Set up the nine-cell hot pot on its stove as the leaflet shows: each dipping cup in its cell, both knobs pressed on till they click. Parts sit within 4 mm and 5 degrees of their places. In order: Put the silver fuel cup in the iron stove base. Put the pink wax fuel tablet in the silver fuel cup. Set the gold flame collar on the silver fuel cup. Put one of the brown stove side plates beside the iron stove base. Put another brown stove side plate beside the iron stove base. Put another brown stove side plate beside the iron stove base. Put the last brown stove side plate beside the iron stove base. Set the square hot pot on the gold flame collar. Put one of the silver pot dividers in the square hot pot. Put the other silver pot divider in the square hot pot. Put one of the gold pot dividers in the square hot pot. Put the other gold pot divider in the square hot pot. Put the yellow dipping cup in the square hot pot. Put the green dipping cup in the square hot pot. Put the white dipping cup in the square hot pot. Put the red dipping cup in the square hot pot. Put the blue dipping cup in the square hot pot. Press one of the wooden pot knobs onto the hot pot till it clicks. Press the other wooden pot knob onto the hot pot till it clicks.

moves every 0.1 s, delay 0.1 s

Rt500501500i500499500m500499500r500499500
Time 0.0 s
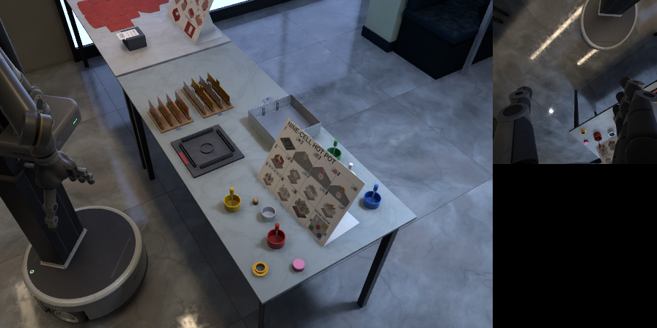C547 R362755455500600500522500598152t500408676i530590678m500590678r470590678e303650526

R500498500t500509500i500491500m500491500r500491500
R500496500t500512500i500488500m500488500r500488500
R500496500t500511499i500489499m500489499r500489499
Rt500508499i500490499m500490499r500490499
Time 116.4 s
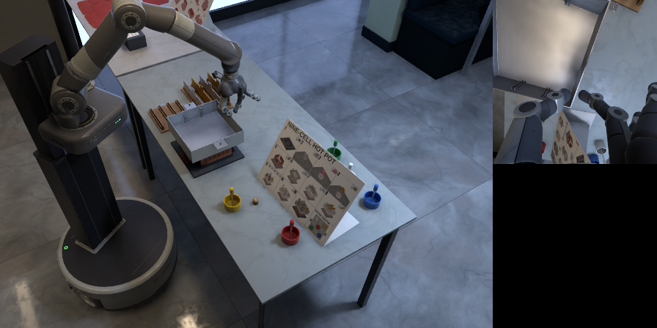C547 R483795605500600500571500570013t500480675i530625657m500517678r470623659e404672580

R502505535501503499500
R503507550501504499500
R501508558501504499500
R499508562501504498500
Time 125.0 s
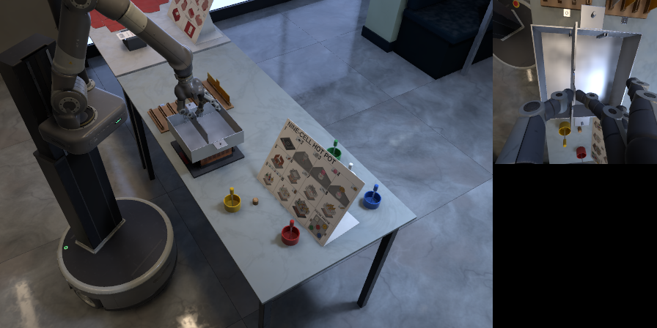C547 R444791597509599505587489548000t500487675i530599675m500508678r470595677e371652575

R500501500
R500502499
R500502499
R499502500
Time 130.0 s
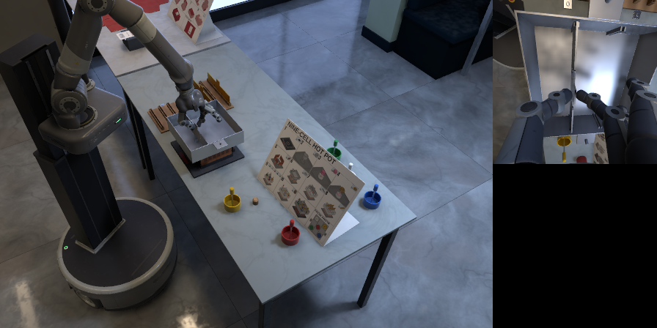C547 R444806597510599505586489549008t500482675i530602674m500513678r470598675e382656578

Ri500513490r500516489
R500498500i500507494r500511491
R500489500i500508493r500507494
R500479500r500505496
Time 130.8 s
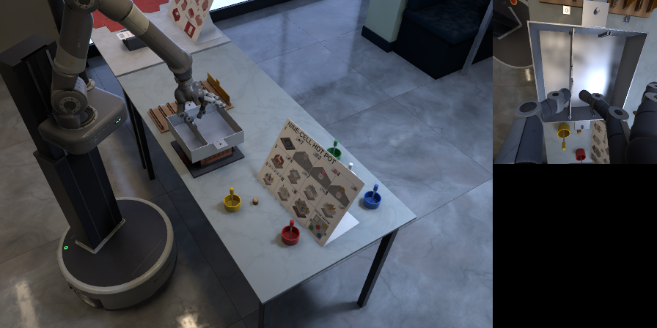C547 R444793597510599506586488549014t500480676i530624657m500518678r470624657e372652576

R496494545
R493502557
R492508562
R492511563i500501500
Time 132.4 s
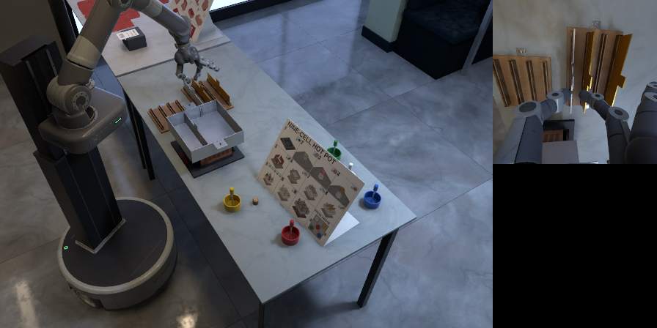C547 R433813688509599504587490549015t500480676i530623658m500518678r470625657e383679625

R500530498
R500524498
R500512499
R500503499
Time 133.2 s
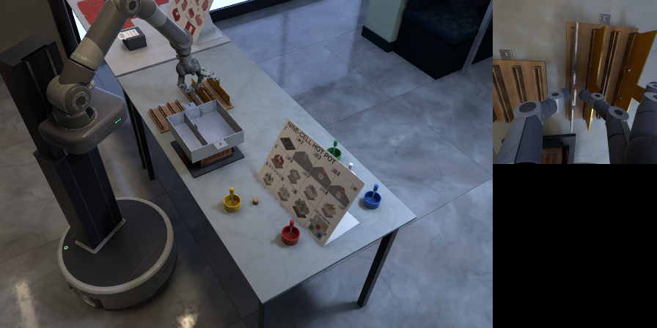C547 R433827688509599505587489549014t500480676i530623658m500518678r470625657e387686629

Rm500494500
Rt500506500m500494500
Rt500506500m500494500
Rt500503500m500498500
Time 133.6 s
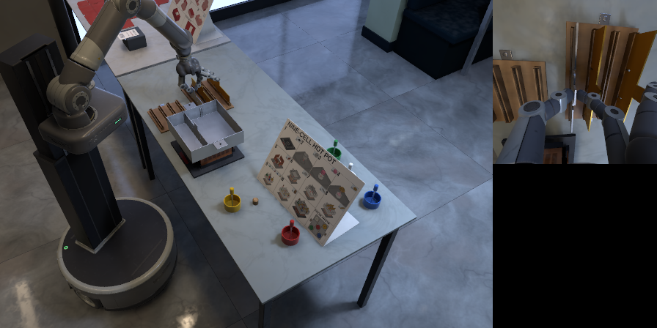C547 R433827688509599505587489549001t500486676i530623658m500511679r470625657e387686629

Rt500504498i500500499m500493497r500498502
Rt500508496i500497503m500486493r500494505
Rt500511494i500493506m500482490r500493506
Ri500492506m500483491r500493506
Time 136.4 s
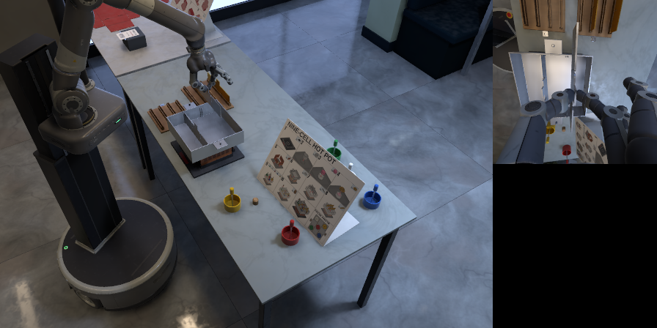C547 R458775617510599507586488549000t500488675i530595676m500509678r470596676e373653582

R511517470
R505525486
R501527497
R499523500
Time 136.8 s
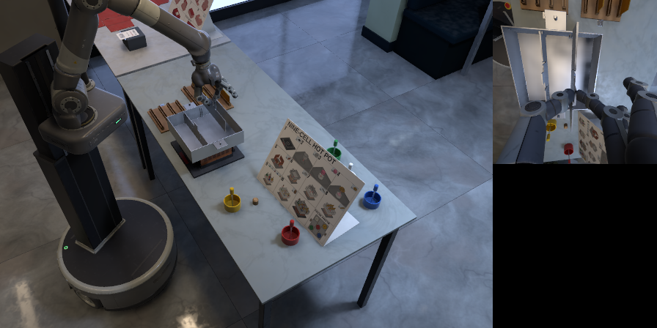C547 R462783606510599507586488549000t500488675i530595676m500509678r470596676e378655579

R500512500
R500503500
hold
hold
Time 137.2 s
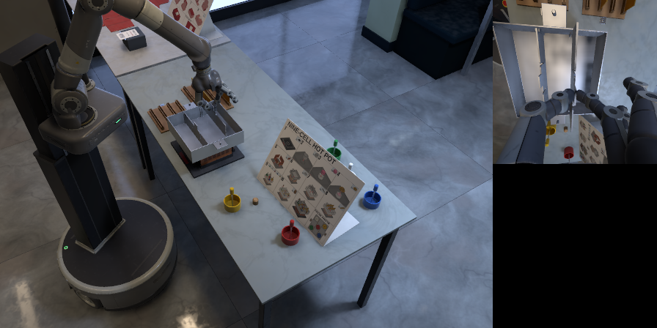C547 R461788606510599507586488549000t500488675i530595676m500509678r470596676e381656580

R499500501
R499501501499500499500
R499504501
R500506501
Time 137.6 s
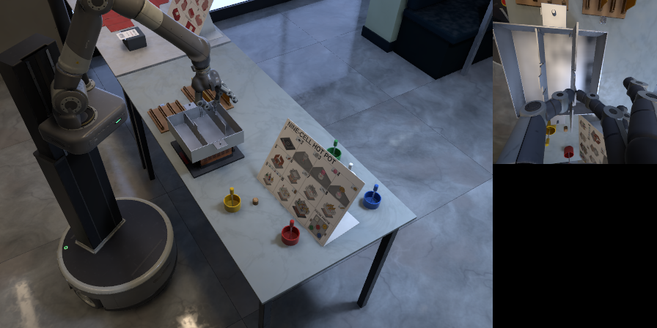C547 R461788607511599506586488549000t500488675i530595676m500509678r470596676e381656581

R500507500
R500506500
R499504500
hold
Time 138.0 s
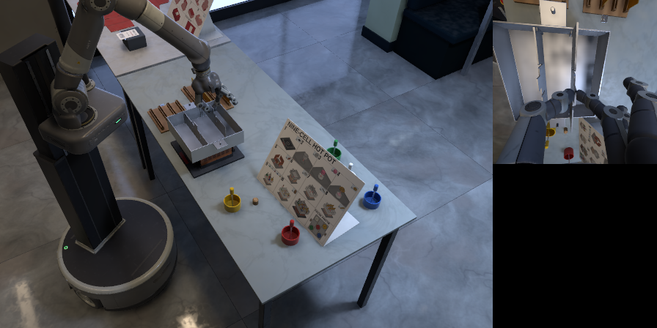C547 R461791607511599506586488549000t500488675i530595676m500509678r470596676e382657581

hold
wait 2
R501501499
hold
R500502500
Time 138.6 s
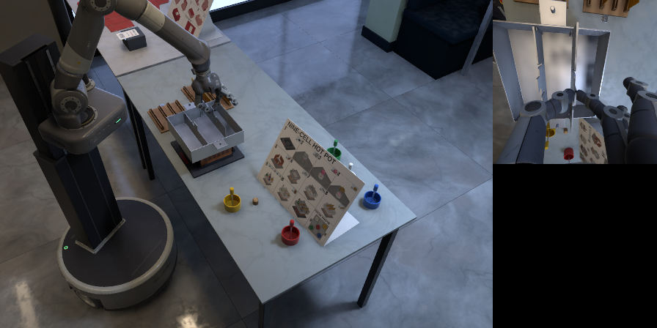C547 R461792607511599506586488549000t500488675i530595676m500509678r470596676e383657581

R499502500
R499502500
R500502500
R500502500
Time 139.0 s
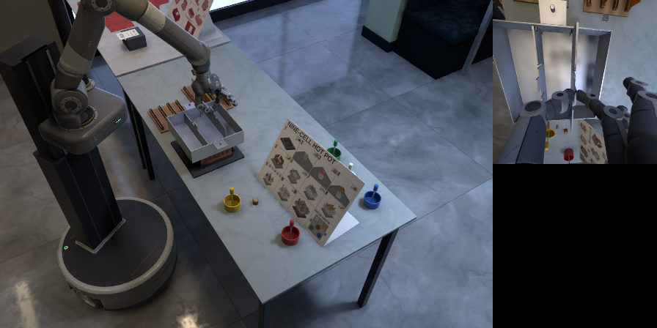C547 R461793607511599506586488549000t500488675i530595676m500509678r470596676e383658582

hold
hold
hold
R500507500
R500515500
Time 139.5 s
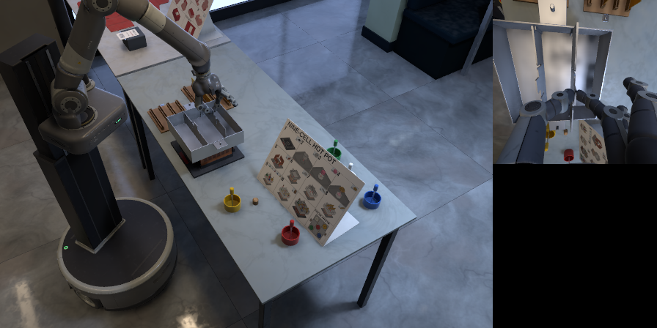C547 R461794607511599506586488549000t500488675i530595676m500509678r470596676e384658582

R500520500
R500521500
R499519499
R500515499
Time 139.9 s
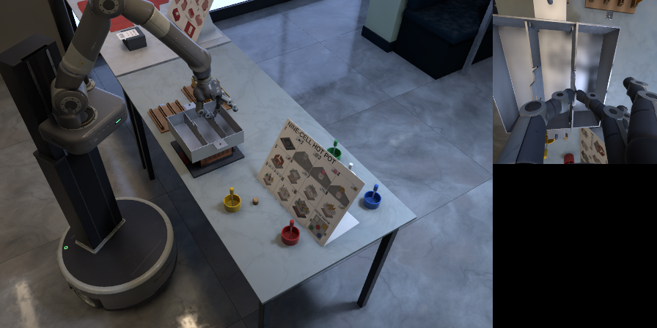C547 R461802607511599506586488549000t500488675i530595676m500509678r470596676e389661583

R500508500
hold
hold
hold
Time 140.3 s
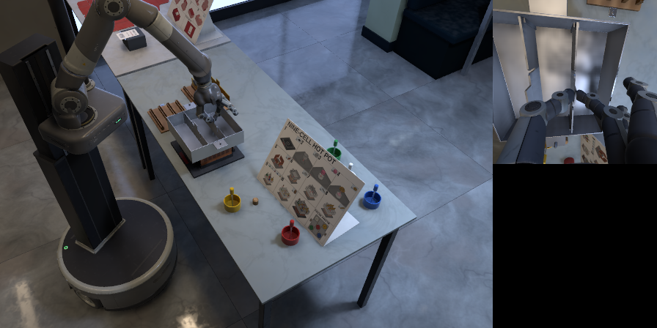C547 R461806607511599506586488549000t500489675i530595676m500509678r470596676e391663584

Rt500508497m500486494r500499500
Rt500503499m500495498
Rt500499500m500501500r500501500
Rt500498500m500502500r500501500
Rt500497500m500503500
Rt500496500m500504500
Rt500493500i500514493m500506500r500514492
Rt500495500i500520489r500520487
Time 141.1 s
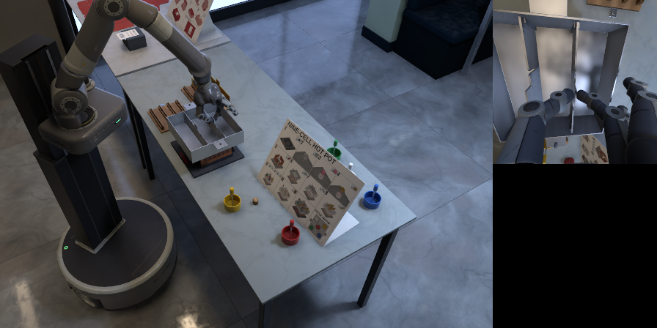C547 R461806607511599506586488549004t500485676i530595676m500513678r470596676e391663584

Ri500522486r500520487
Ri500515489r500515489
R500498500i500511492r500510492
R500490500r500506495
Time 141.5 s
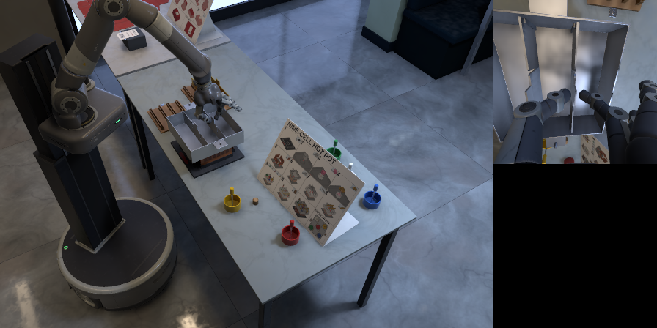C547 R461806607511599506586488549014t500481676i530617663m500518678r470618662e391663584

R499480500i500504497
R499475503i500502498r500502498
R500476510r500501499
R501485528
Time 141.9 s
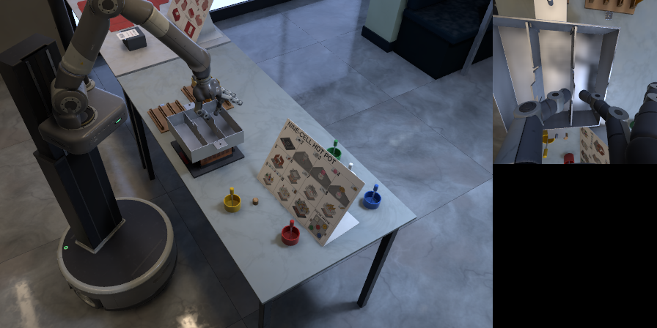C547 R461798607511599506586487549014t500480676i530625657m500518678r470624658e387660583

R502495546i500504496
R501502557i500505496e505510529
R501505562e506513533
R501506563i500503497e507516533
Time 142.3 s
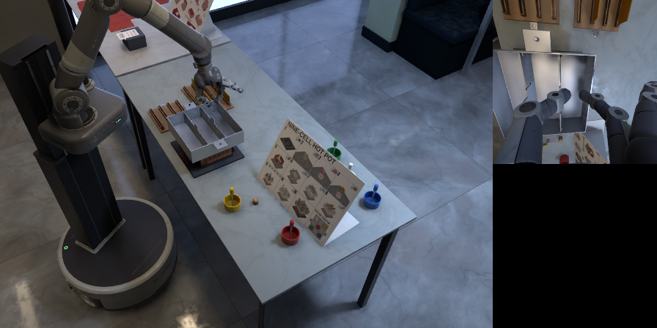C547 R462795625511599506586488549014t500480676i530622659m500518678r470624657e386661590

R501507563e507518533
R501507563
R501508563
R501508563501500500500
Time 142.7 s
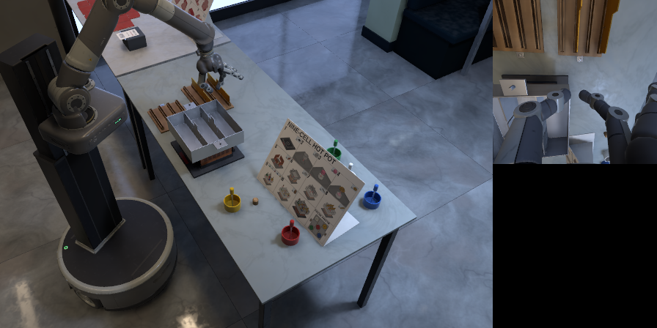C547 R462798653510599505586488549014t500480676i530625657m500518678r470624657e389669605

R501508563
R501509562500500500500
R500511562
R501515559
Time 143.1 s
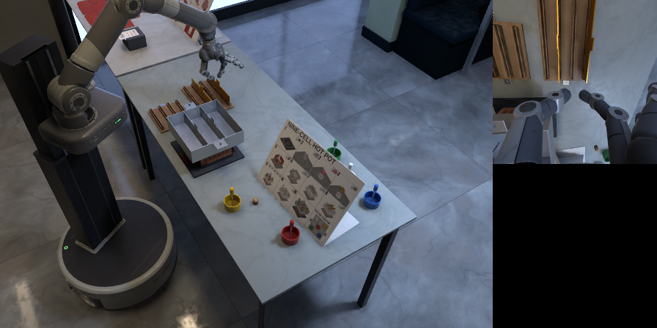C547 R463802681510599505587489549014t500480676i530625656m500518678r470624657e393683620

R501519553
R501524536
R501528519
R501532506
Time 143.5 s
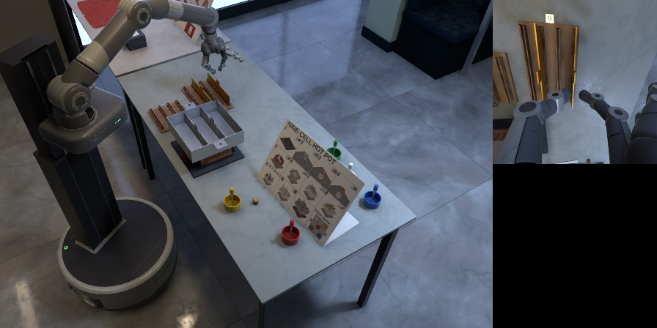C547 R463810703509599504587490549014t500480676i530625656m500518678r470624657e395701634

R501534500
R501529499
R501522499
R500512499
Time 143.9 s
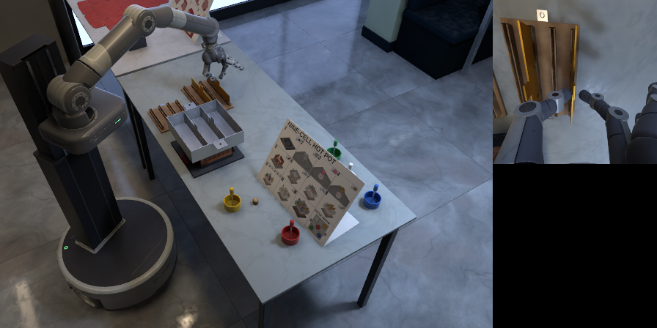C547 R463824705510599505587489549014t500480676i530625656m500518678r470624657e397710636

hold
hold
R500500500
Rt500504500m500495500
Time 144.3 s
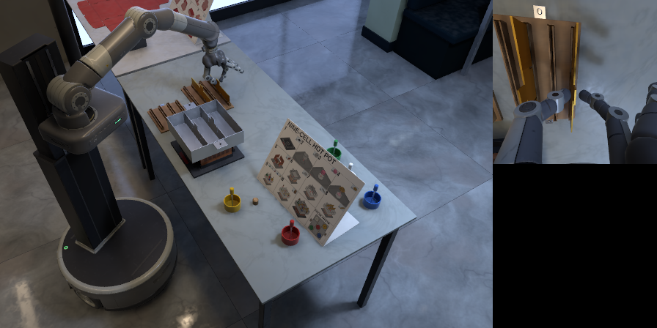C547 R463827705510599505587489549014t500480676i530625656m500518678r470624657e398711637

Rt500505500m500494500
Rt500505500m500494500
Rt500505500m500494500
Rt500505500m500494500
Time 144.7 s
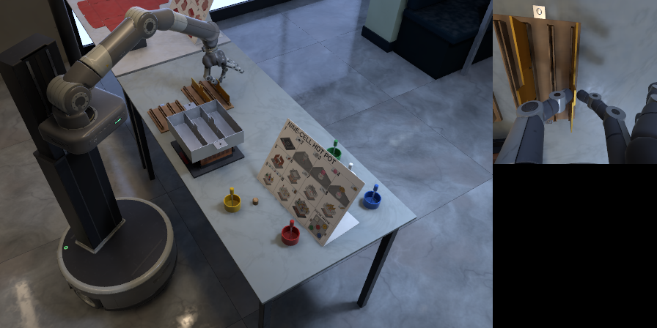C547 R463827705510599505587489549005t500484676i530625656m500513678r470624657e398711637

Rt500505500
Rt500502499i500499501m500495498
Rt500506497i500494505m500489494r500495504
Rt500510495i500493506m500482491r500493506
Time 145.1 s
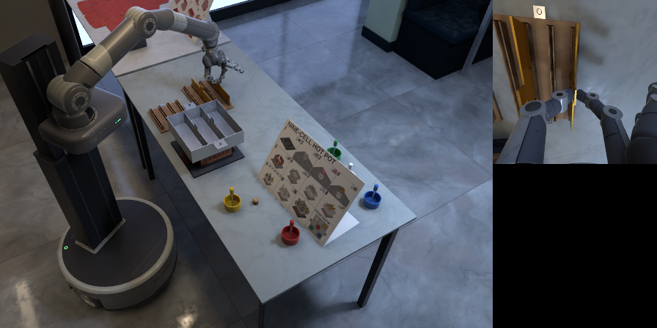C547 R463827705510599505587489549000t500487676i530625656m500510679r470624657e398711637

Rt500511495i500493506m500483491r500492506
Rt500511495i500492506m500482492r500492506
Ri500492506r500492506
Ri500492506r500492505
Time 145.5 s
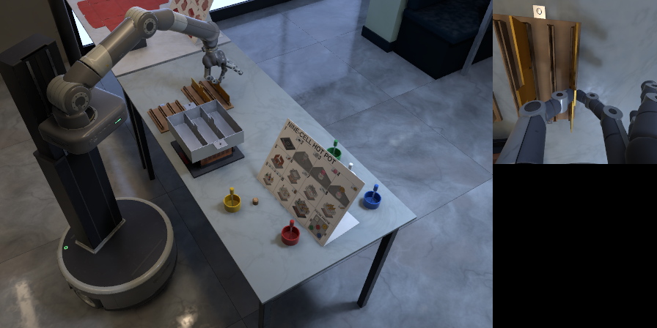C547 R463828705510599505587489549000t500488676i530617664m500508678r470616664e398711637

Ri500492505r500492505
Ri500492505r500492505
R500498500i500492505r500492505
R500490500i500492504r500492504
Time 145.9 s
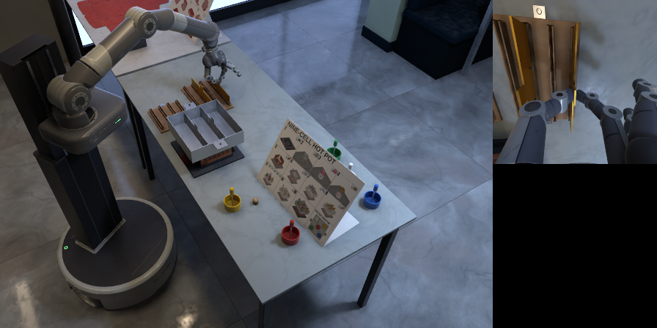C547 R463828705510599505587489549000t500488676i530607670m500508678r470606670e398711637

R500481499r500492504
R499472499i500496502r500493503
R499466499i500495502
R500461499
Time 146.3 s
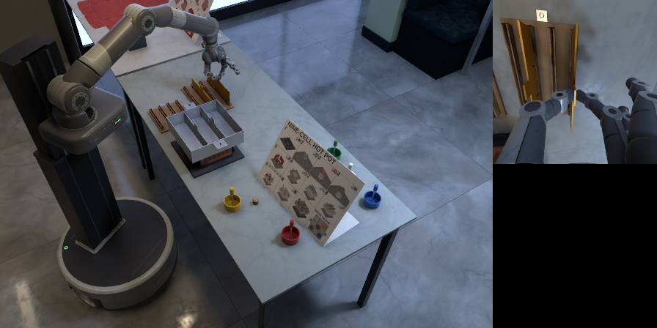C547 R463820705510599505587488549000t500488676i530599675m500508678r470597675e397707636

R500457494500498501500
R499457480500492501500
R498461465500487500500e493458474
R498468452500482500500
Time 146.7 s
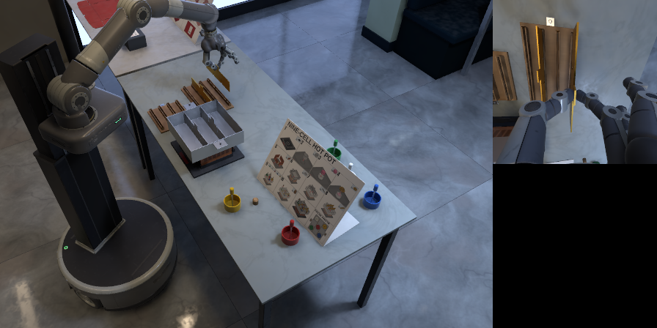C547 R463803701510599506584489553000t500488676i530594676m500508678r470595676e394695630

R497474446499478500500
R498480442499477500500
R498483440499476501500
R497485439500476501500
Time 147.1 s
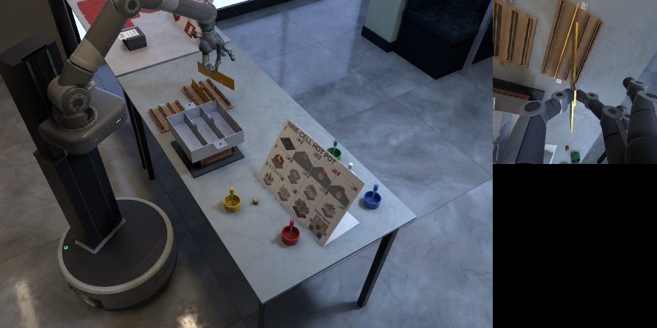C547 R462791679508599509563488576000t500488676i530594676m500508678r470595676e392676613

R497486439500476501500
R497487439499476501500
R498487440499476501500
R498487440499476501500
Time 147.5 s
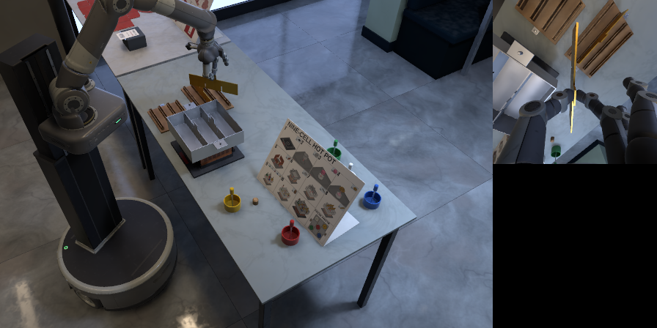C547 R461784652504599512531487594000t500488676i530594676m500508678r470595676e390665593

R498487439499476501500
R498487439500476501500
R498488440500476501500
R498490440499476500500
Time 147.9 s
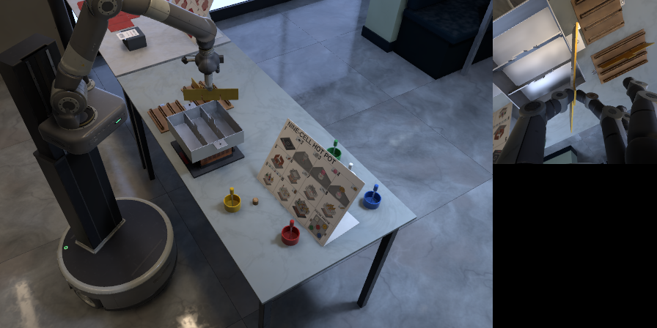C547 R459779626500599512495488599000t500488676i530594676m500508678r470595676e385658577

R498492440499476500500e490493480
R498497446500478501500e495496484
R498505454500482501500
R500517471499489501500
